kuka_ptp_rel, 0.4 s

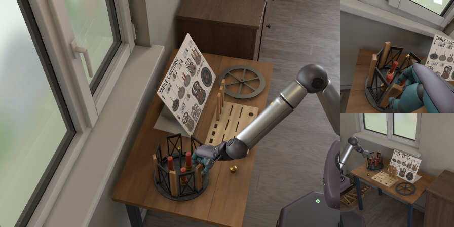R joints 10 42 43 96 -88 44 117, 636 155 179, 17 20 -97, 86 -51 4, 18, tips 15 24 124, 15 70 126, 7 43 73, -10 41 64, -21 40 58. Torso joints 595. Base. Camera 411 1055 1631, 22 -60 -77, -96 -28 -5

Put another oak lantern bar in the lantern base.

PTP_REL {A1 2.36, A2 -3.68, A3 2.46, A4 -0.92, A5 6.26, A6 0.64, A7 -7.00}
GRIP(17.5)
SET_middle({middle_x 0.0, middle_y -0.3, middle_z 1.2})
SET_ring({ring_x 0.0, ring_y -0.5, ring_z 1.2})
